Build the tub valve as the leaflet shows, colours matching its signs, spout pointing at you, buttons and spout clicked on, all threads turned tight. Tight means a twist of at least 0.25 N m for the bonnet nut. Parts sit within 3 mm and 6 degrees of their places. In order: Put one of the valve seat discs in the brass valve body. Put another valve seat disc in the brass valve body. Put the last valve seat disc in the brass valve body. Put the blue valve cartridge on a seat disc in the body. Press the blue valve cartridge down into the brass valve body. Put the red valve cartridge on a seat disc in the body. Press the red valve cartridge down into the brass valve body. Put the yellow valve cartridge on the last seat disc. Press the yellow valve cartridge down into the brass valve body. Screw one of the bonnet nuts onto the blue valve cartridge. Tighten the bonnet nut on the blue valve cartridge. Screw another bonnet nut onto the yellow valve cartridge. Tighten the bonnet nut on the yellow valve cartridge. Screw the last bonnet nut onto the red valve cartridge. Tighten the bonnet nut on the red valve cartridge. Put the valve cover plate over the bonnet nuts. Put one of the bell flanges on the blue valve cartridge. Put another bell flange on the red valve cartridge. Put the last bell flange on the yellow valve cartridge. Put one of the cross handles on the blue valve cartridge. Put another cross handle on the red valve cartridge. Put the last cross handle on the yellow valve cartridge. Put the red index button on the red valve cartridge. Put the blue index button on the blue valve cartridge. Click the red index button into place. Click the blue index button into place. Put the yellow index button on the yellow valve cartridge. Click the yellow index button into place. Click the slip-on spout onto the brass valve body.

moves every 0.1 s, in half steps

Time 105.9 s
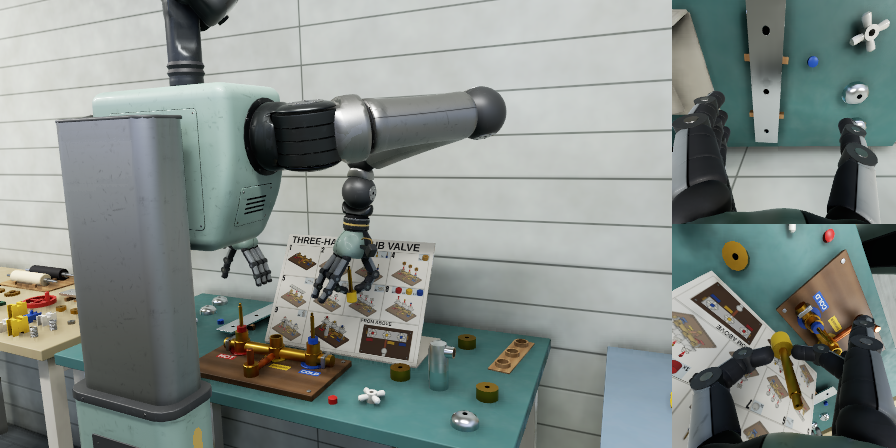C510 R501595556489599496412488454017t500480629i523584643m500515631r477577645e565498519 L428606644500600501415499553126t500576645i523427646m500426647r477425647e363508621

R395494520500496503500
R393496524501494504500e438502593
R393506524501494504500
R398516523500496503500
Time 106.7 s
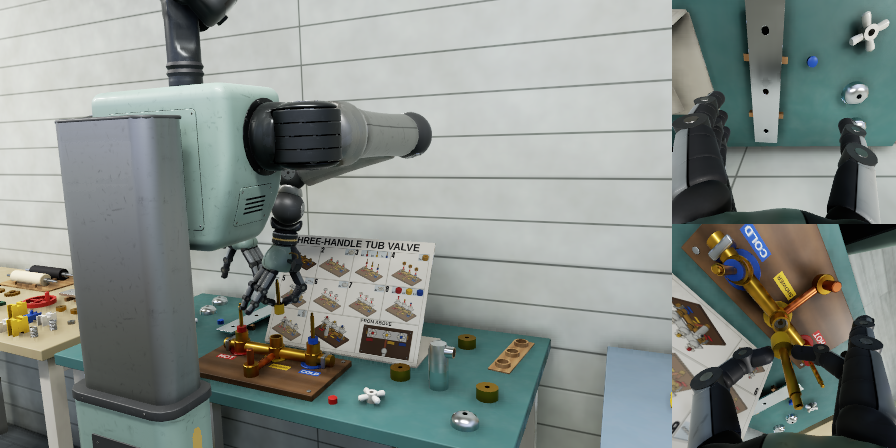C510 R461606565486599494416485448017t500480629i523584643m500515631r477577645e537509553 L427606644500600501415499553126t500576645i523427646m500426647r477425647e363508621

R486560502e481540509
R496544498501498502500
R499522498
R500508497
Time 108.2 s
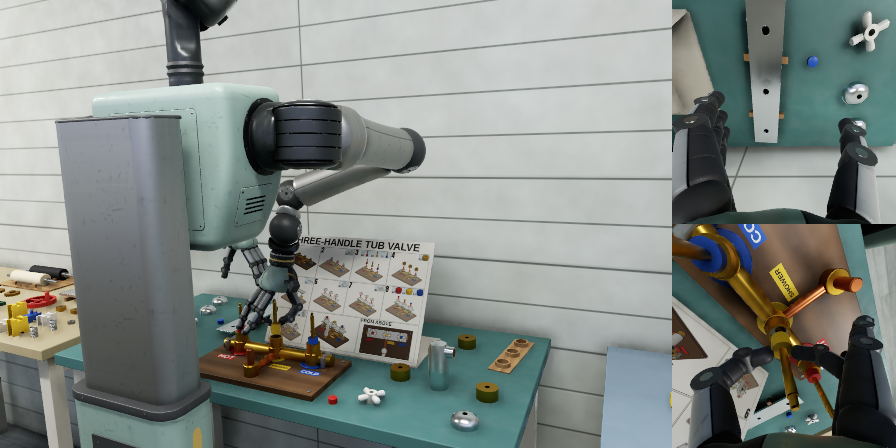C510 R459617565485599494417484446017t500480629i523584643m500515630r477577645e535515554 L427606644500600501415499553126t500576645i523427646m500426647r477425647e363508621

hold
hold
Rm500493496
Rt500504499
Ri500505497m500494497r500501499
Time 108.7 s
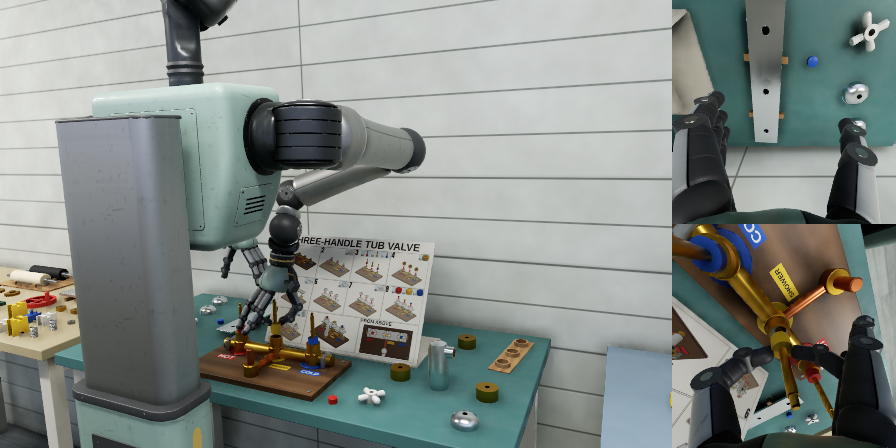C510 R459617565485599494417484446017t500480629i523584643m500515631r477577645e535515554 L427606644500600501415499553126t500576645i523427646m500426647r477425647e363508621

Ri500506496r500502499
Rt500503499i500506496m500495497r500504498
R502504496503500497500i500505496r500505498
R502508496i500505496r500505498
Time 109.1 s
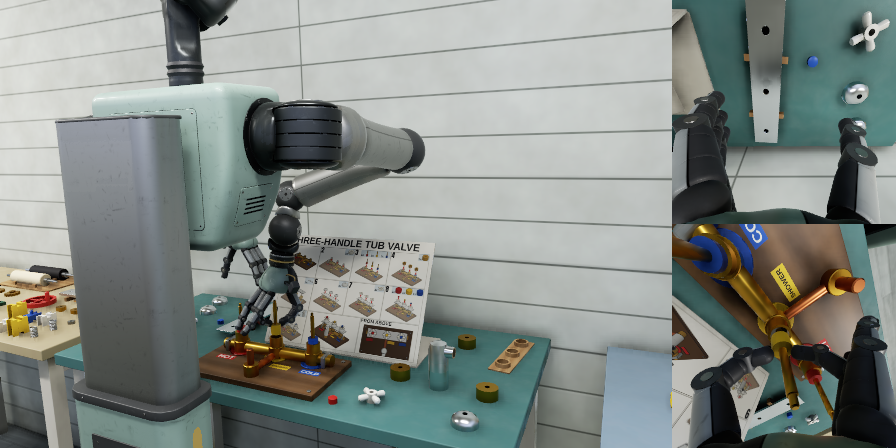C510 R459618565486599495417486446017t500480629i523587641m500515631r477582643e534516554 L427606644500600501415499553126t500576645i523427646m500426647r477425647e363508621

R502506496503500500500i500506496m500496498r500505498
R502504496r500504498
R502504496i500506496r500503498
R500506497t500502499i500504497r500503498
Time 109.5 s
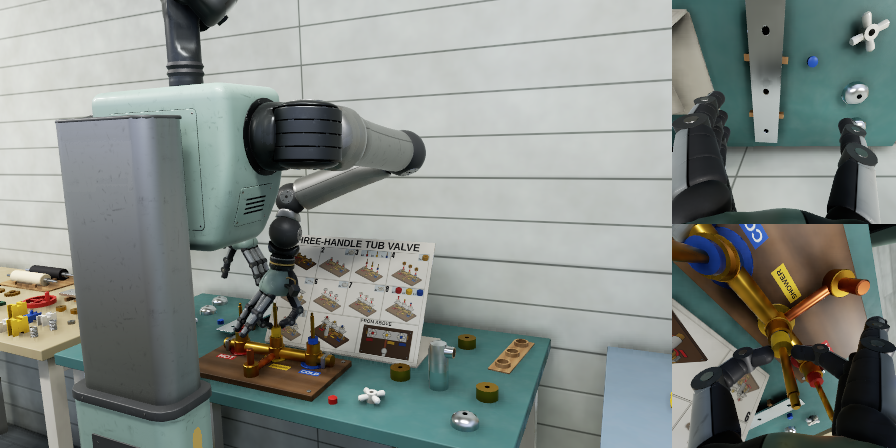C510 R459619565486599496417486446017t500480629i523593638m500515631r477586641e535517554 L427606644500600501415499553126t500576645i523427646m500426647r477425647e363508621

R500506497
R500504497
Ri500502498r500502499
Rt500503499r500501499
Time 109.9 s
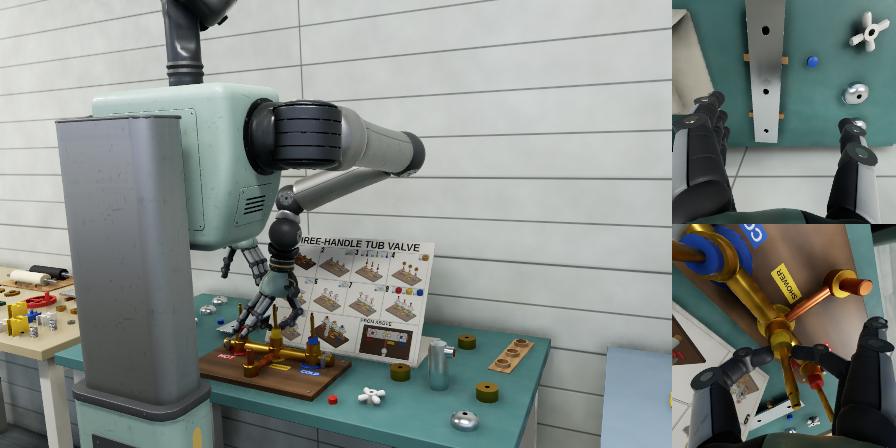C510 R459620565486599496417486446017t500480629i523592638m500515631r477589639e534517554 L427606644500600501415499553126t500576645i523427646m500426647r477425647e363508621

Ri500501499m500495497r500499501
Rm500494497r500496502
Ri500502499m500496498r500497502
Rt500501500i500501499m500498500r500500499
Rt500499500i500501499m500501500r500503498
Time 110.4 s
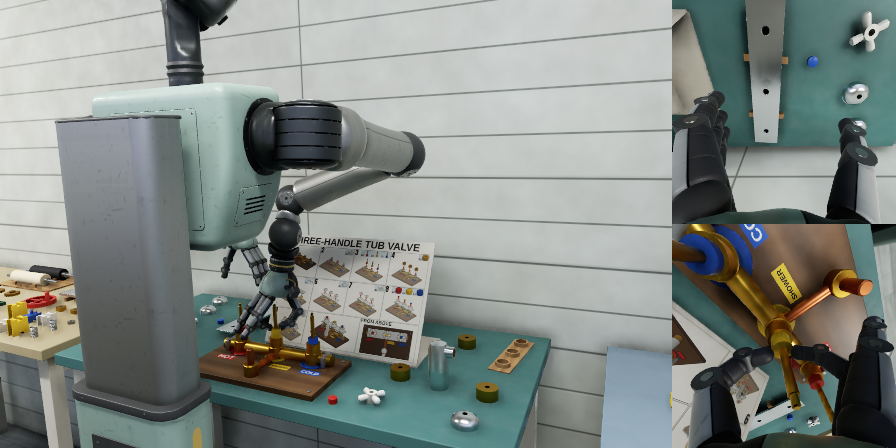C510 R459620565486599496417486446018t500480629i523591639m500515631r477586641e534517554 L427606644500600501415499553126t500576645i523427646m500426647r477425647e363508621

hold
Rt500498500m500501500
Rm500502500
R500500497t500496500m500504500
Rt500494500i500504497m500509500r500504497
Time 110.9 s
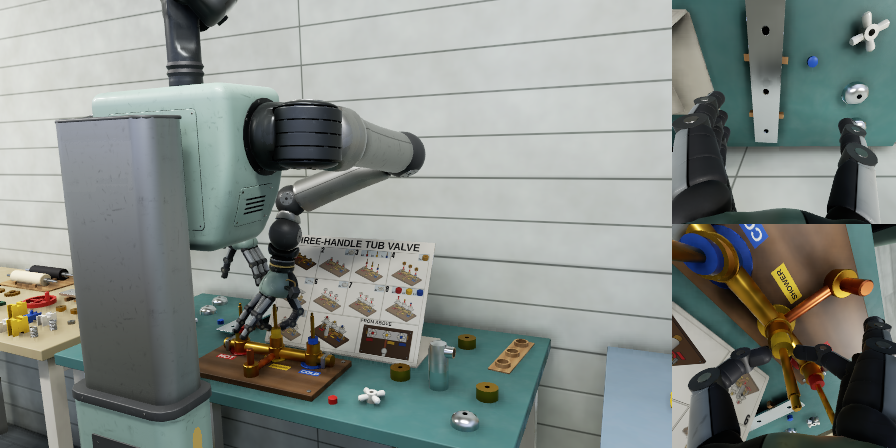C510 R459620565486599496417486446024t500477629i523591638m500518631r477589639e534518554 L427606644500600501415499553126t500576645i523427646m500426647r477425647e363508621

Rt500491501i500508494m500511500r500509494
Rt500491500i500509493m500510500r500509493
Rt500494500i500507494r500508494
Rt500497500i500505496r500506495
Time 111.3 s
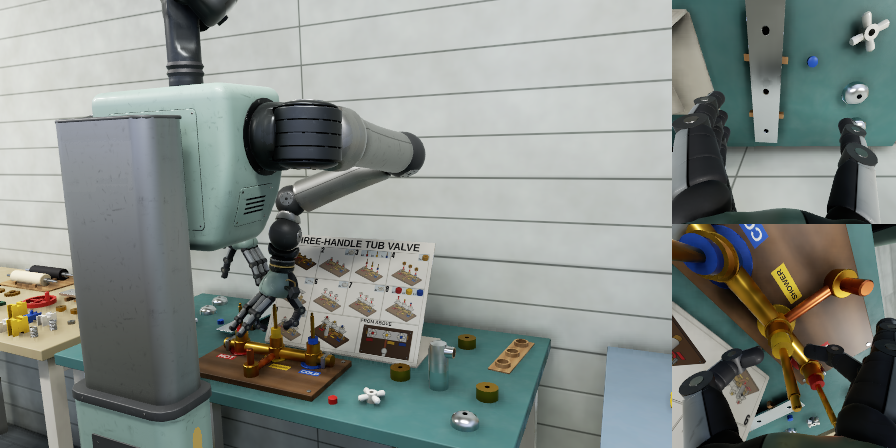C510 R459620565486599496417486446042t500469629i523600632m500529631r477599632e534518554 L427606644500600501415499553126t500576645i523427646m500426647r477425647e363508621

R500500497500500497500t500499500
R502506499503500492500i500502498r500503498
R502514499505500485500
R500518497506500482500
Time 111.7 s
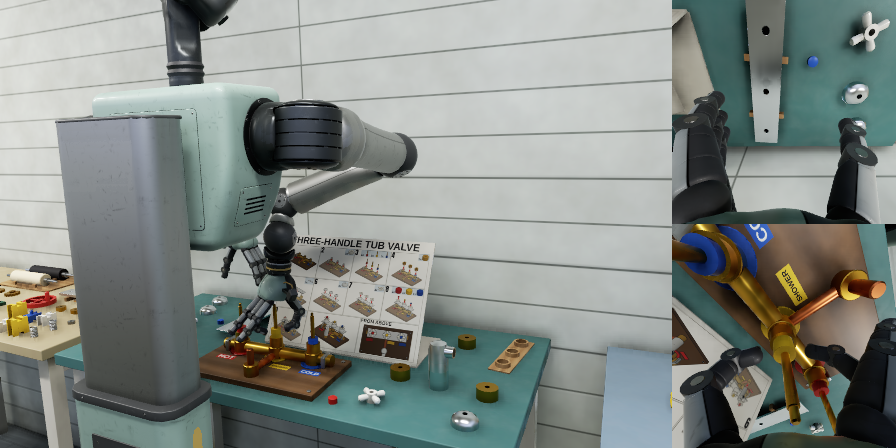C510 R459622565493600499416494446044t500468629i523600632m500530631r477603629e530518557 L427606644500600501415499553126t500576645i523427646m500426647r477425647e363508621

R500518497506500482500i500503497
R502520496504500489500
R502522496502500496500i500504496
R500520497
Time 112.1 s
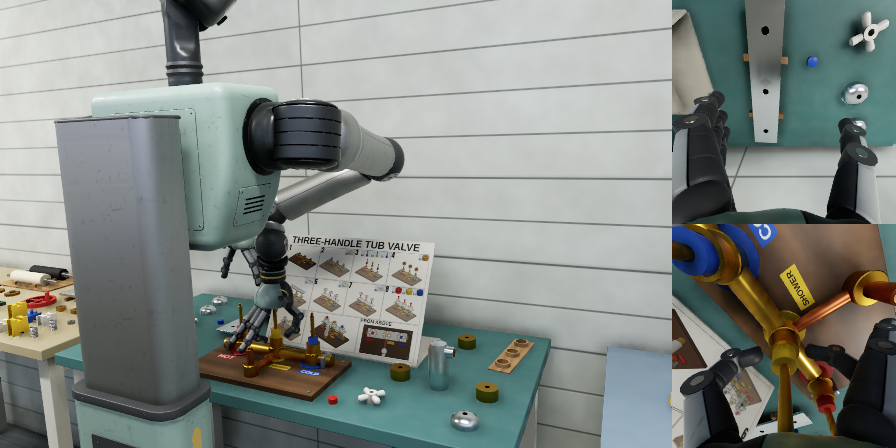C510 R459626565500600501416501446044t500468629i523600632m500530631r477603629e524520560 L427606644500600501415499553126t500576645i523427646m500426647r477425647e363508621

R500520497i500504496
R502522496i500504496
R502522496
R502522496
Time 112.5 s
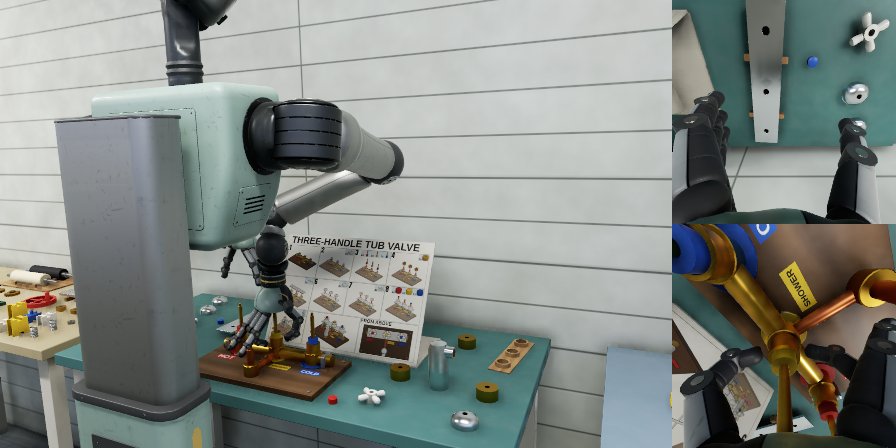C510 R459628565500600501416501446044t500468629i523599632m500530631r477603629e524522559 L427606644500600501415499553126t500576645i523427646m500426647r477425647e363508621

R502524496
hold
hold
R503504495
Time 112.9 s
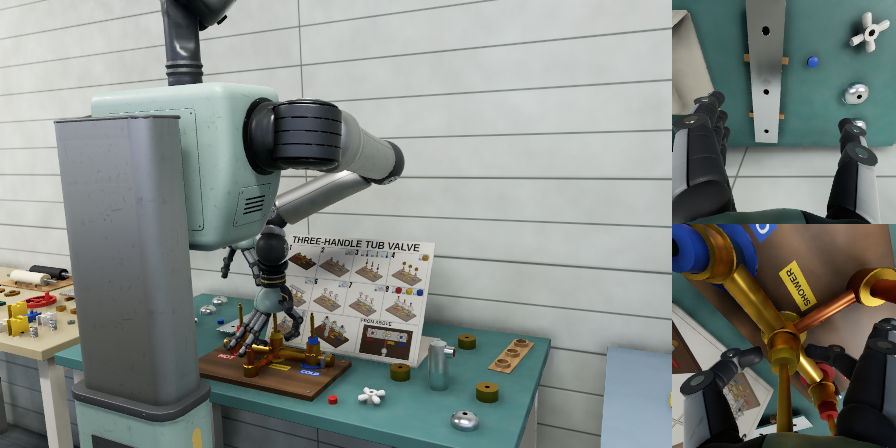C510 R459628565500600501416500446044t500468629i523599632m500530631r477603629e524522559 L427606644500600501415499553126t500576645i523427646m500426647r477425647e363508621

R503484495
R502456496
R500430494e507448505
R500412494
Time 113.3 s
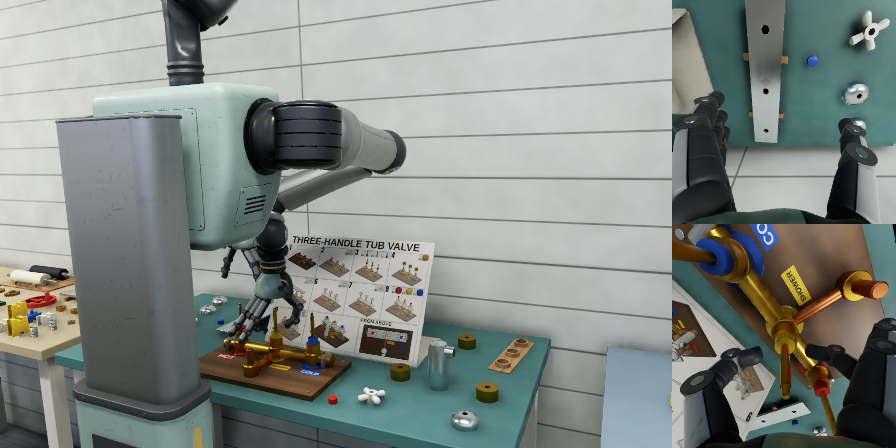C510 R460617565500600501416501446044t500468629i523599632m500530631r477603629e525516560 L427606644500600501415499553126t500576645i523427646m500426647r477425647e363508621

R499408496e504420505
R500418497e497416503
R500430497e499430498
R500446497
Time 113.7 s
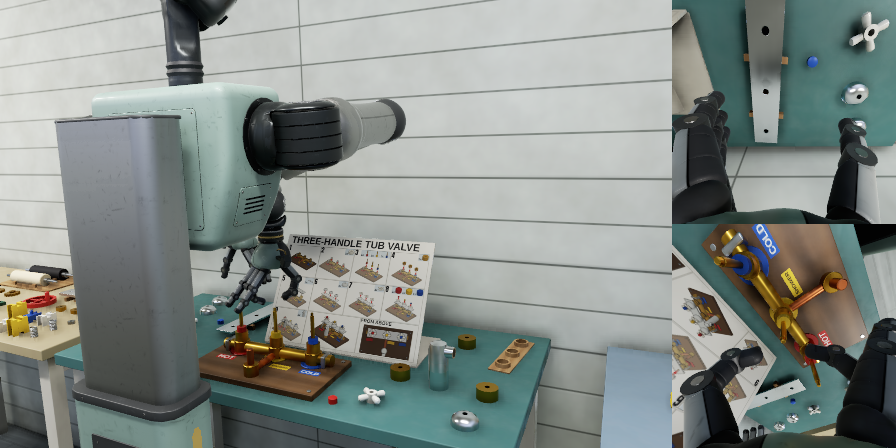C510 R459601565500600501416501446044t500468629i523599632m500530631r477603629e525499560 L427606644500600501415499553126t500576645i523427646m500426647r477425647e363508621

R500460497
R502478496
R502494496
hold
hold
